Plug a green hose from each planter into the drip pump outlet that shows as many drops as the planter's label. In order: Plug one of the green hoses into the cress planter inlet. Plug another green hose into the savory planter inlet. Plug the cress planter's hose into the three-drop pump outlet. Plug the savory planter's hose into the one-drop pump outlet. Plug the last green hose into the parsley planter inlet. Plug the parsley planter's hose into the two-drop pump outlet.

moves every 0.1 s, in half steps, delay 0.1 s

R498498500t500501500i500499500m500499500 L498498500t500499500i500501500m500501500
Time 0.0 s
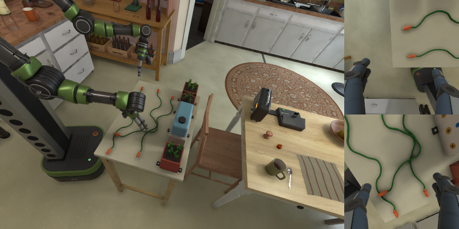C551 R469689387513599507582493444126t500425646i512574647m488574647e391617376 L471678498508600500465503406126t500575645i512426647m488426647e388611498

R501498504500496498500t500509500i500491500m500491500 L500498502501502496500t500491500i500509500m500509500
R504496510499490492500t500512500i500488500m500488500 L505496507503508491500t500488500i500512500m500512500
R509494517500484486500t500511500i500489500m500489500 L511496514506514485500t500489500i500511500m500511500
R514492524499476482500t500510499i500490499m500490499 L516492522508520478500t500489500i500511500m500511500
R517488530498470478500t500511500i500489500m500489500 L519490525511524472500t500489500i500511500m500511500
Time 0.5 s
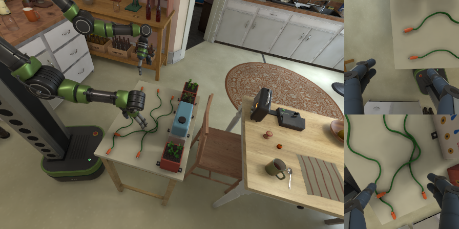C551 R471688389517598507585489448106t500438646i512561647m488561647e390617376 L472678499513599502461507408107t500563646i512439647m488439647e387612498

R520486535498464474500t500511500i500489500m500489500 L521488529515530469500t500489500i500511500m500511500
R519484541497460472500t500512500i500488500m500488500 L523484530517532467500t500489500i500511500m500511500
R520482543495458472500t500511500i500489500m500489500 L523480530517534467500t500489500i500511500m500511500
R518480546495456472500t500511500i500489500m500489500 L522478531519536466500t500489500i500511500m500511500
R516478546495456472500t500511500i500488500m500488500 L519476529519536468500t500489500i500511500m500511500
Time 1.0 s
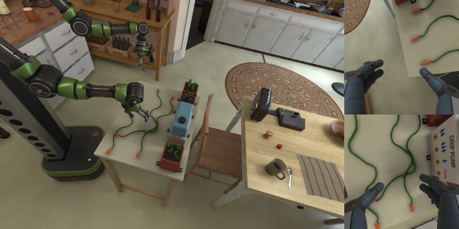C551 R475686396531594512592473471072t500455646i512544647m488544647e388618379 L478675505535594506446525419074t500546646i512455647m488455647e383614498

R512478547495456472500t500512500i500488500m500488500 L517474528521538470500t500489500i500512500m500512500
R510478547495456472500t500512500i500488500m500488500 L515472526521538470500t500488500i500512500m500512500
R508476547494454475500t500512500i500488500m500488500 L512470522522538472500t500488500i500512500m500512500
R506474546494454475500t500504499i500497499m500497499 L510468521522538472500t500498499i500502499m500502499
R502474546494454477500t500513497i500490498m500490498 L505468519524538474500t500491497i500507498m500507498
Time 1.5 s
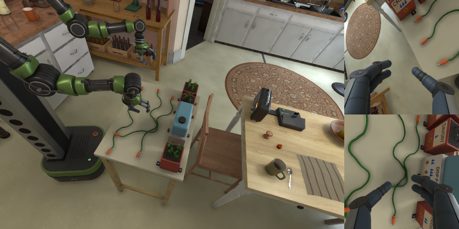C551 R478681407544587521589454504037t500472646i512527647m488527647e384620383 L482669511557582506435549443039t500529646i512472647m488472647e378618498

R500474547492454477500t500504499i500497499m500497499 L503468520524540476500t500495500i500505500m500505500
R498474549492454477500t500511497i500491498m500491498 L501466518527540477500t500492498i500506499m500506499
R496474547492454477500t500498501i500500501m500500501 L497466517527540479500t500485495i500512497m500512497
R494472548490454477500t500504500i500497500m500497500 L494466515527540481500t500498500i500502500m500502500
R492472546490454479500t500496502i500502501m500502501 L491466516528540483500t500493499i500506499m500506499
